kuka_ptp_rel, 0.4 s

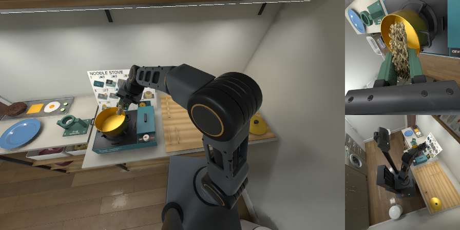R joints -46 17 99 40 44 19, 368 433 286, -2 61 -79, 3 -79 -61, 23. Torso joints 478. Base. Camera 12 171 715, 57 4 -82, 7 -100 0

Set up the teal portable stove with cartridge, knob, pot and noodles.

PTP_REL {A1 -9.26, A2 7.56, A3 -7.72, A4 -3.94, A5 -5.98, A6 11.72}
GRIP(21.6)
